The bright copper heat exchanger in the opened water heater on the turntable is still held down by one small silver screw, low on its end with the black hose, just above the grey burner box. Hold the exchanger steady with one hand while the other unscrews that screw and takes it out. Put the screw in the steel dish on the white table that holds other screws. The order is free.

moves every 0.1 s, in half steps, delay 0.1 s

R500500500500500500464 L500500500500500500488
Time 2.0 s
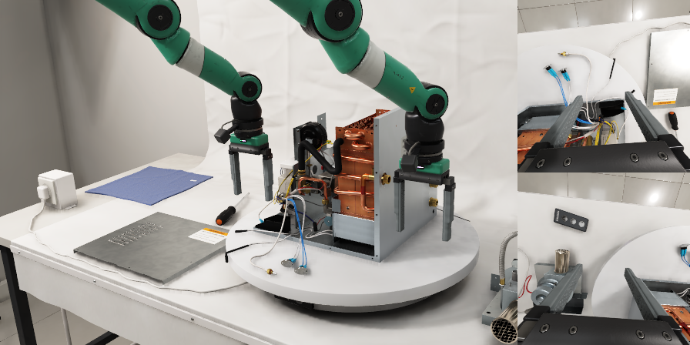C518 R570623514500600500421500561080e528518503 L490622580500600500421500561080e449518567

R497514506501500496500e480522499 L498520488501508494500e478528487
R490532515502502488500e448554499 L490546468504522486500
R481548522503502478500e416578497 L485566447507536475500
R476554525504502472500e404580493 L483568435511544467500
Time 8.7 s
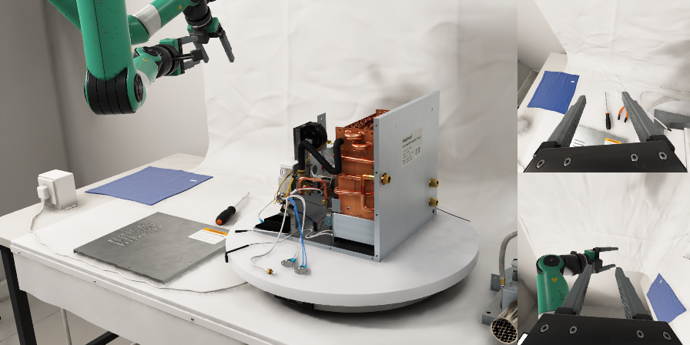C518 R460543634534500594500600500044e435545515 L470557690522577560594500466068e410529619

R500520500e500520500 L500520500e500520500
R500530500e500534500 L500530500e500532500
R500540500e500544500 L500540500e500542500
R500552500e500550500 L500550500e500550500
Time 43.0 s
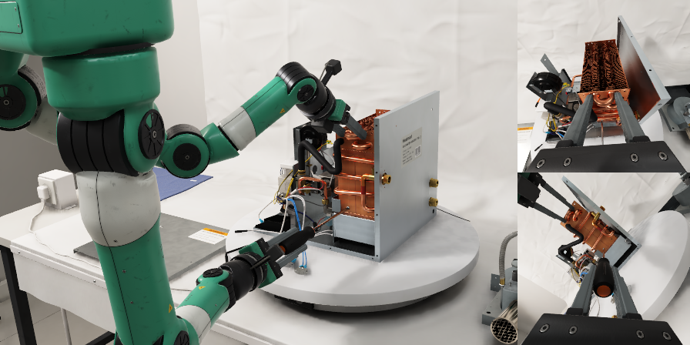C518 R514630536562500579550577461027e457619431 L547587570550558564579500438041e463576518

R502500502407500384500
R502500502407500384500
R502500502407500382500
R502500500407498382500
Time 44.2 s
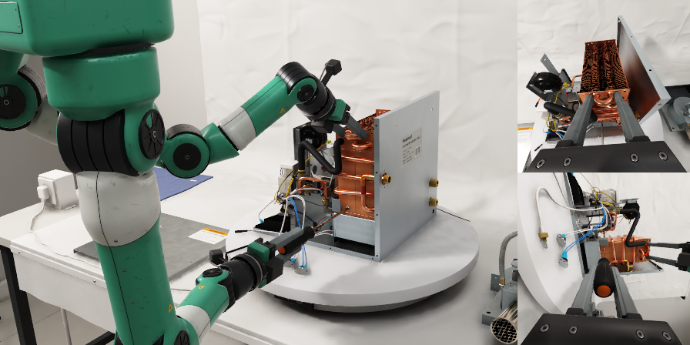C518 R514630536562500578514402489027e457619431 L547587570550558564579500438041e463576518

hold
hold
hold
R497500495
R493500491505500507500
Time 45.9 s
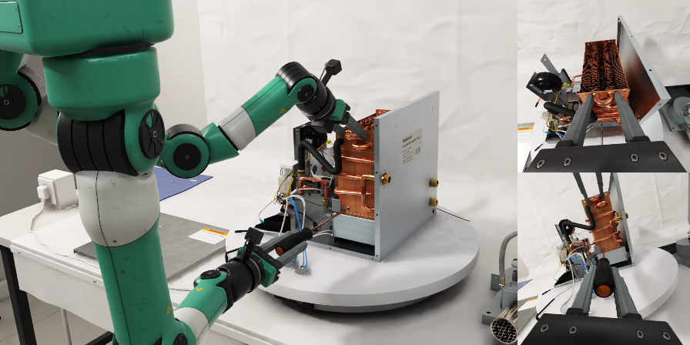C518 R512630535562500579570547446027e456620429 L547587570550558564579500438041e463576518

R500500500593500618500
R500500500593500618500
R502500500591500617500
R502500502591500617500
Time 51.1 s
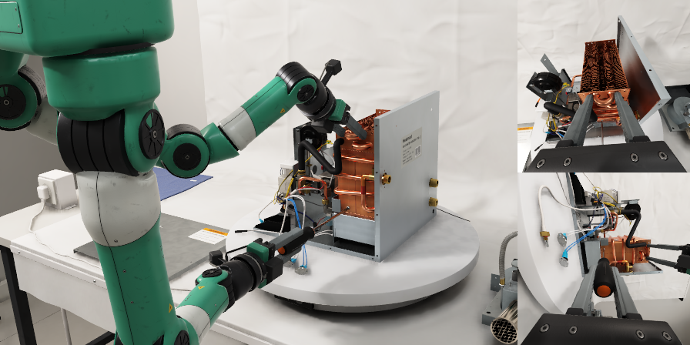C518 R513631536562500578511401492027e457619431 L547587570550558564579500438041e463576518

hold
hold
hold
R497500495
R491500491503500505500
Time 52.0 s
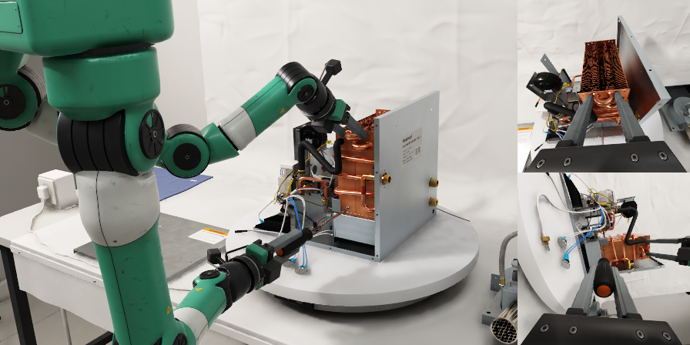C518 R512631535562500578525405481027e456620429 L547587570550558564579500438041e463575518

R500498500591500615500
R500498500593500618500
R502498502593500618500
R502498502593500616500
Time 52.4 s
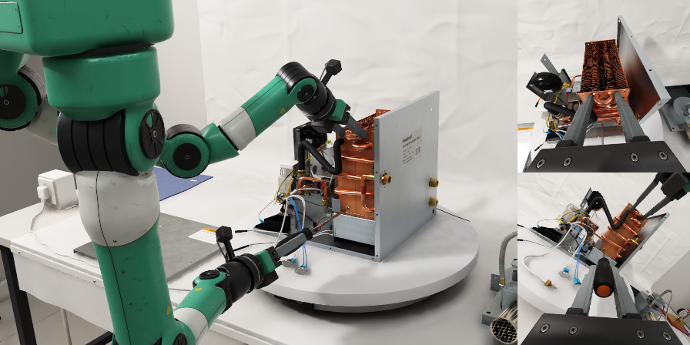C518 R512630535562500579571457444027e456620429 L547587570550558564579500438041e463576518

R502500500593500616500
R500500500591500615500
R500500500591500617500
R500500500591500617500
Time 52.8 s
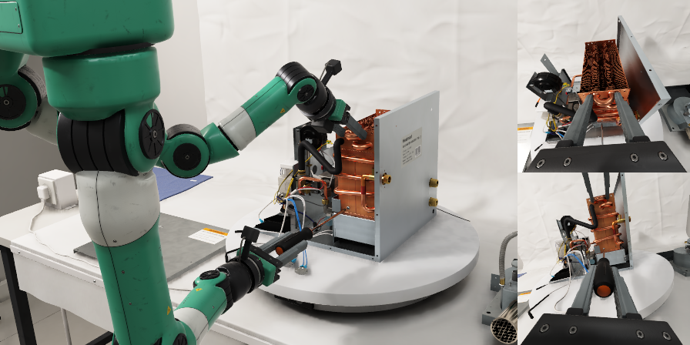C518 R512630535562500579573538443027e456620429 L547587570550558564579500438041e463576518

R500498502593500618500
R500500500593500618500
R500500502593500618500
R500500500593500618500
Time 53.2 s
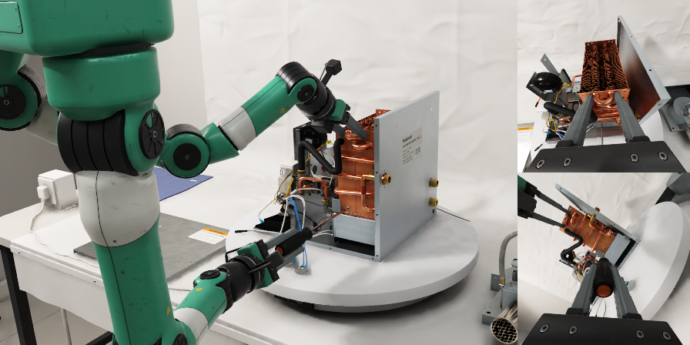C518 R512630535562500579527594479027e456620429 L547587570550558564579500438041e463576518

R502500500591500617500
R502498500591500617500
R502498500591500617500
R500500502593500618500
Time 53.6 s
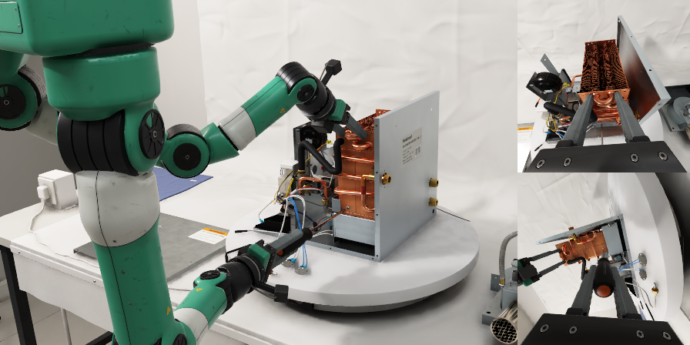C518 R512630535562500579463589528027e456620429 L547587570550558564579500438041e463576518

R500500502593500618500
R500500502593500616500
R500498500591500617500
R500500500591500617500
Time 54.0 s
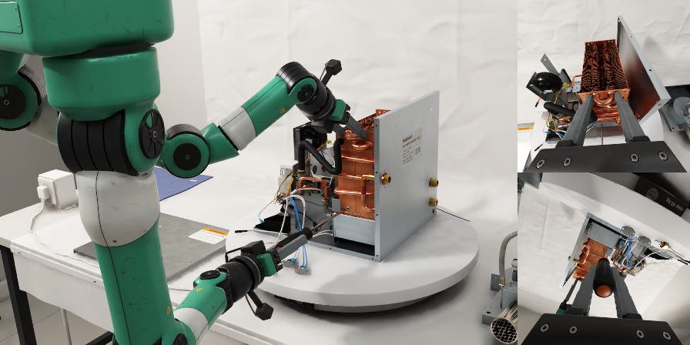C518 R512630535562500579424525560027e456620429 L547587570550558564579500438041e463576518

R500500500591500617500
R502500500593500618500
R502500502593500616500
R502500502588500611500
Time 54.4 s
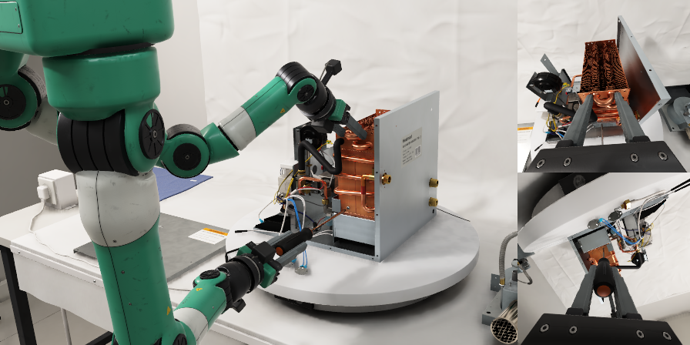C518 R512630535562500579430455555027e456620429 L547587570550558564579500438041e463576518

R503498505564500579500
R505498507536500545500
R505498507
R505500507498500498500
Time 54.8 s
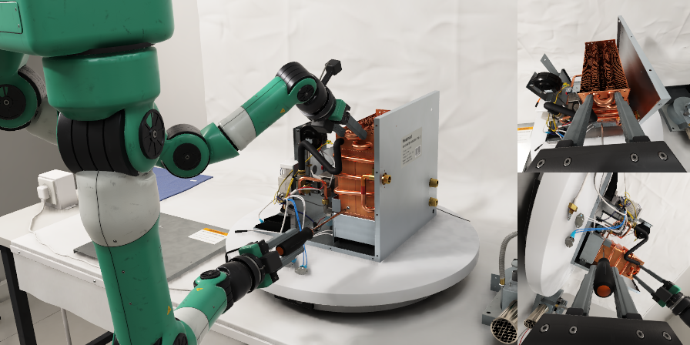C518 R513630535562500579473406521027e457620429 L547587570550558564579500438041e463576518

R503500505473500464500
R501500504443500430500
R502500502421500400500
R500500502412500389500
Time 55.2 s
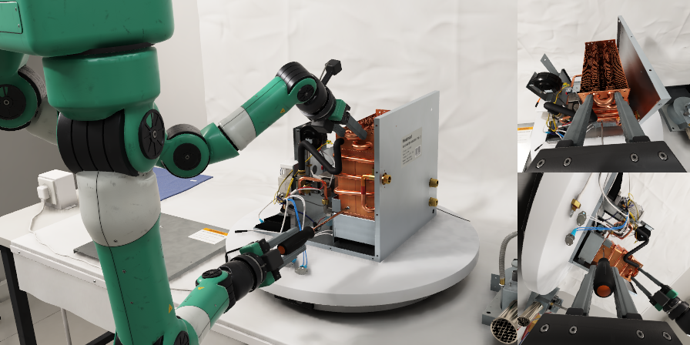C518 R513630536562500579466410526027e457619430 L547587570550558564579500438041e463576518

R500500500409500385500
R500500500409500383500
R500500500409500383500
R500500500409500383500
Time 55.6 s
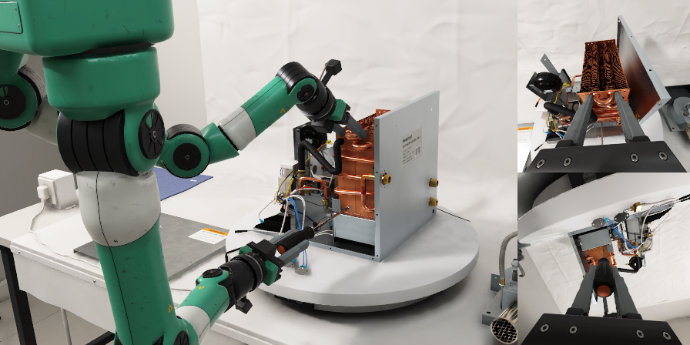C518 R513630536562500579424476560027e457619430 L547587570550558564579500438041e463576518

R502500500409500383500
R502498500407502382500
R502498500407502382500
R500498502407500382500
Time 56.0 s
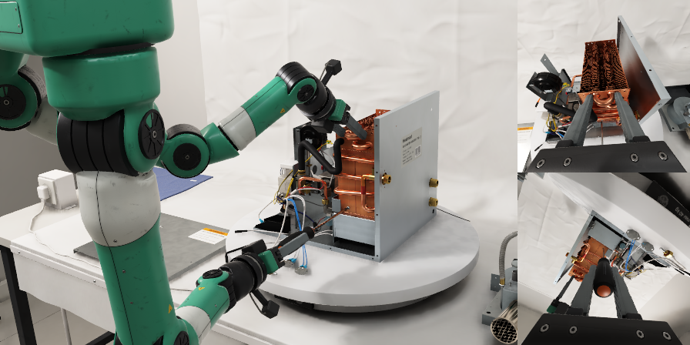C518 R514631536561500579434555551027e457619430 L547587570550558564579500438041e463576518

R500498502409500383500
R500498502409500383500
R500500500409500383500
R500500500407500382500
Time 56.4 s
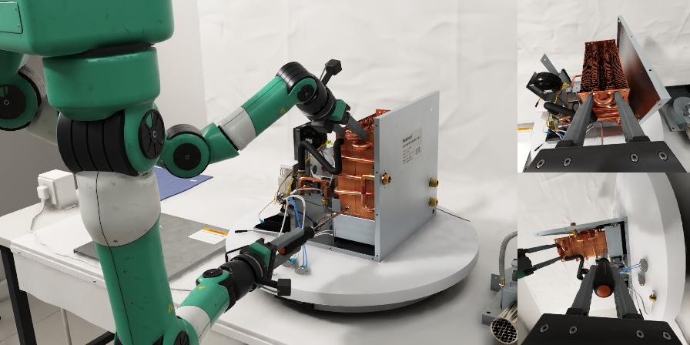C518 R513630536562500579488599509027e457619430 L547587570550558564579500438041e463576518

R500500500407500382500
R500498500409500383500
R500498502409500383500
R500498502409500383500
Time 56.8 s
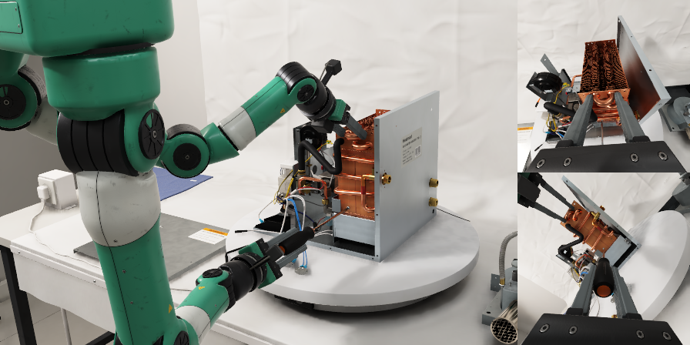C518 R513630536562500579543584466027e457619430 L547587570550558564579500438041e463576518

R500500502407500382500
R502500500407500382500
R502500500407500382500
R502498500409500383500
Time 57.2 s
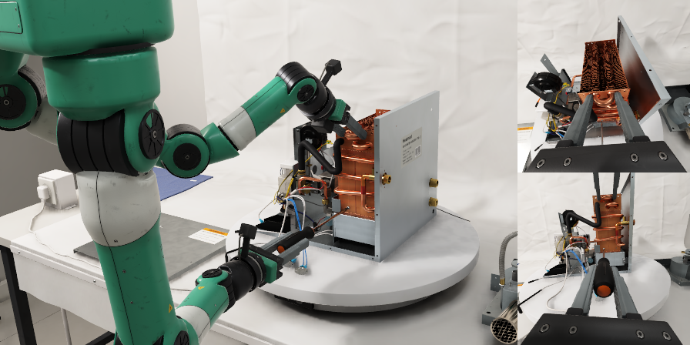C518 R513630536562500579578505438027e457619430 L547587570550558564579500438041e463576518

R500498500409500383500
R500498500409500385500
R500500500407500384500
R500500502412500389500
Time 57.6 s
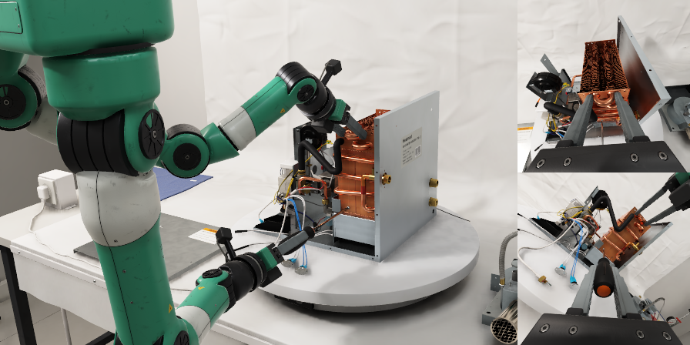C518 R514630536562500579561438452027e457619430 L547587570550558564579500438041e463576518

R500500502436500419500
R500500502464500455500
hold
R500498500497500495500
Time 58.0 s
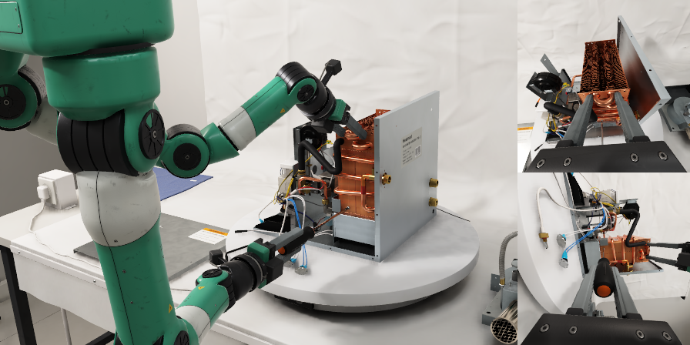C518 R513630536562500579514402489027e457619430 L547587570550558564579500438041e463576518

hold
hold
R502500500
hold
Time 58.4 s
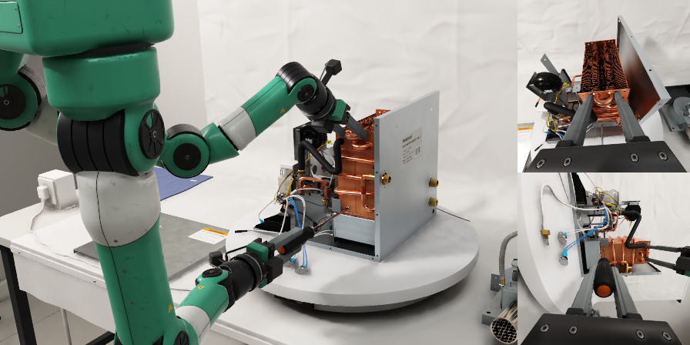C518 R513630536562500579510401492027e457619430 L547587570550558564579500438041e463576518

hold
hold
R496500497
R495498495505500505500
R495500493529500536500
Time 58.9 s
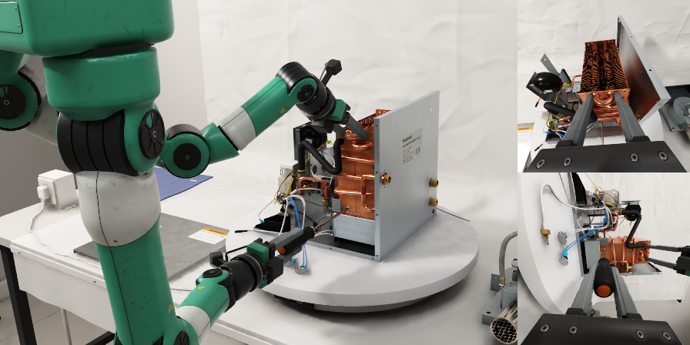C518 R514630536562500579510401492027e457619430 L547587570550558564579500438041e463576518

R497498495557500572500
R500500500579500600500
R500498502588500611500
R500498502591500615500
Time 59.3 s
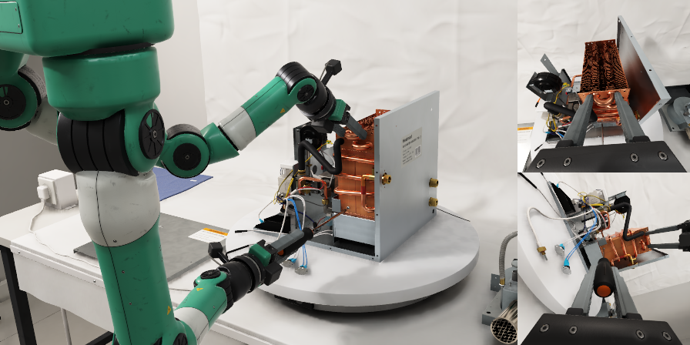C518 R513630535562500579539413470027e457620429 L547587570550558564579500438041e463576518

R500498500591500617500
R500500500593500618500
R502500500593500616500
R502500500593500616500
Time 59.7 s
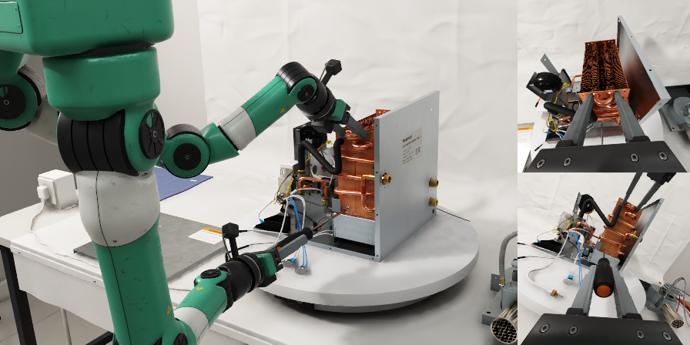C518 R513630535562501579577477440027e457620429 L547587570550558564579500438041e463576518

R502498502593500618500
R500500500591500617500
R500500502591500617500
R500500500591500617500
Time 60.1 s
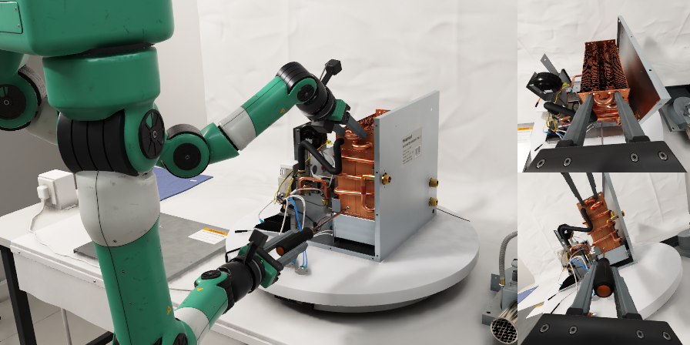C518 R513630535562500579570547446027e457620429 L547587570550558564579500438041e463576518

R500498500593500618500
R500498500593500618500
R500498500593500618500
R500500502591500617500
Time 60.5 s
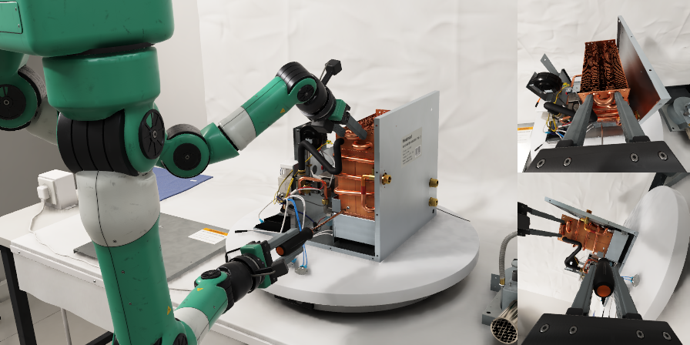C518 R513630535561500579511599491027e457620429 L547587570550558564579500438041e463576518

R502500502591500617500
R502500502591500617500
R500500500593500618500
R500500500593500618500
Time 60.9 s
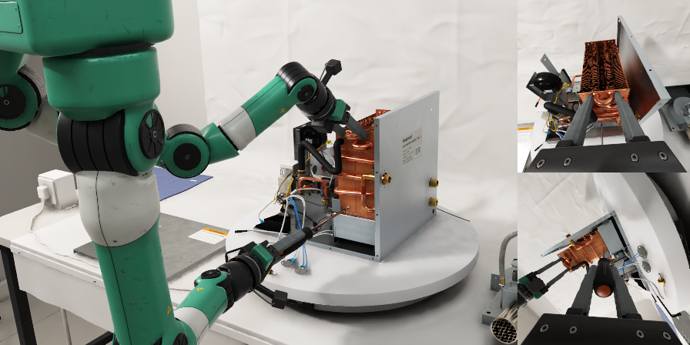C518 R513630535561500579450577539027e457620429 L547587570550558564579500438041e463576518

R500500500591500617500
R500500502591500617500
R500498502591500617500
R500498500593500618500
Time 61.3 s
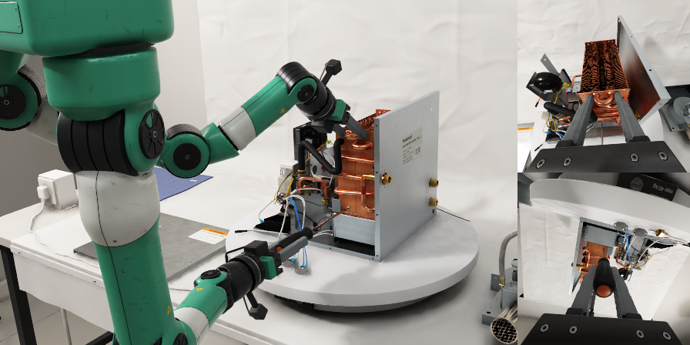C518 R513630535562500579421505562027e457620429 L547587570550558564579500438041e463576518

R502498500593500616500
R502500500593500616500
R502500502588500611500
R503500505564500581500
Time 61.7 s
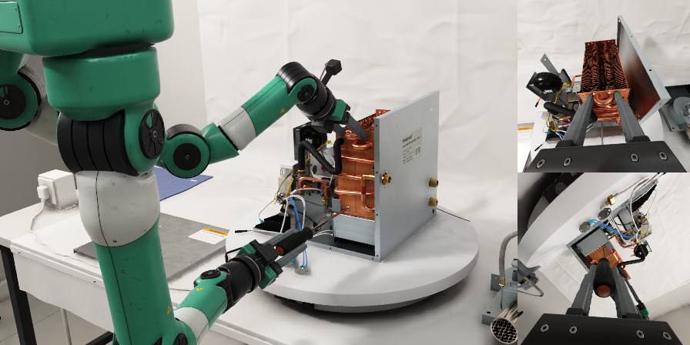C518 R513630535562500579444429544027e457620429 L547587570550558564579500438041e463576518

R505500509
R509500511
R509500511503500505500
R507500509
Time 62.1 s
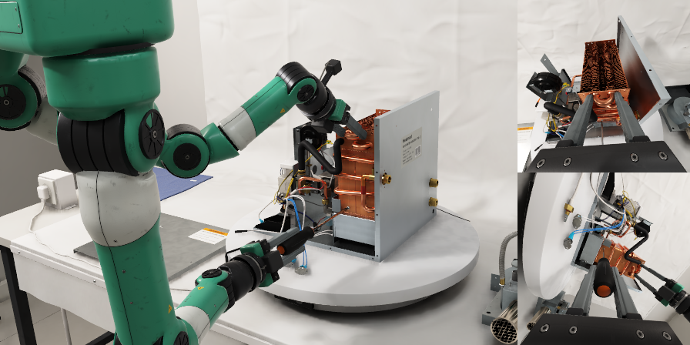C518 R513630536562500579474406520027e457619430 L547587570550558564579500438041e463576518

R505498507497500495500
R505498507471500464500
R505498507443500428500
R505498507421500400500
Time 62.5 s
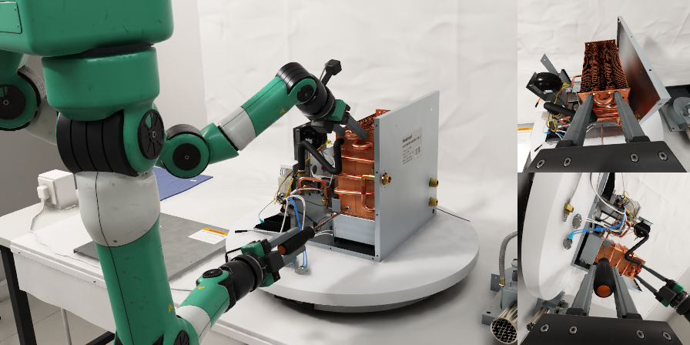C518 R514630536562500579471407523027e457619431 L547587570550558564579500438041e463576518

R505500507416500394500
R505500507436500419500
hold
hold
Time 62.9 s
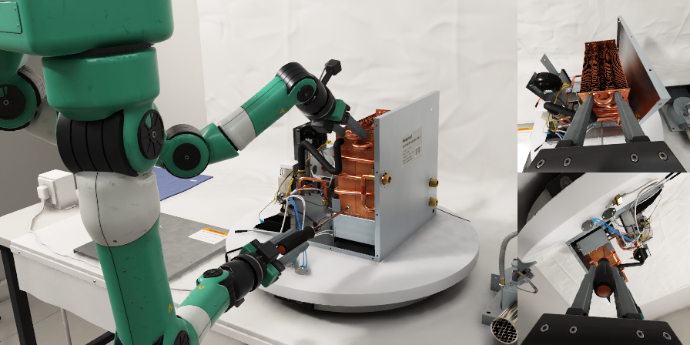C518 R514630536562500579435444551027e457619431 L547587570550558564579500438041e463576518

R505498507
hold
hold
hold
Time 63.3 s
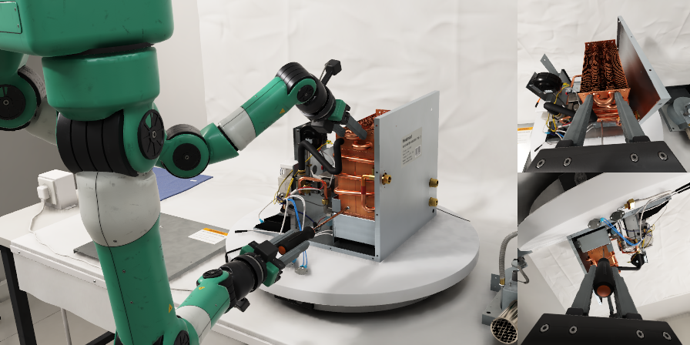C518 R514631536562500579429457556027e457619431 L547587570550558564579500438041e463576518

R505498507469500459500
R505498507440500423500
R505498507416500392500
R505498507407500382500
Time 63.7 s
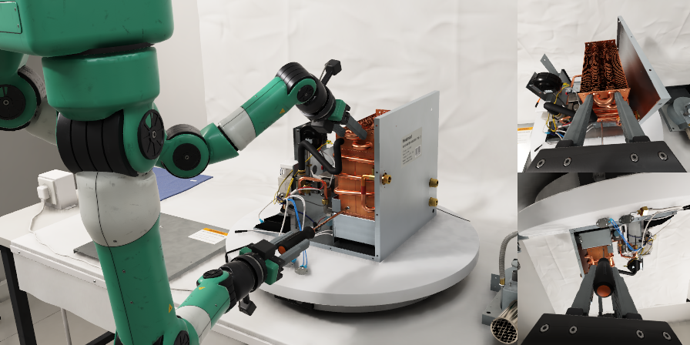C518 R514631536561500579422484561027e457619431 L547587570550558564579500438041e463576518

R505498507406500378500
R505498509406500378500
R505498509406500378500
R505498509404500378500
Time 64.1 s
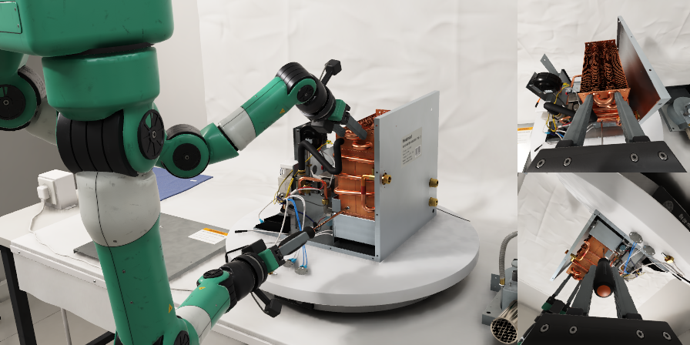C518 R514631536561500579433553552027e457619431 L547587570550558564579500438041e463576518

R505498509404500378500
R505498509404500378500
R505500509404500378500
R505500509404500378500
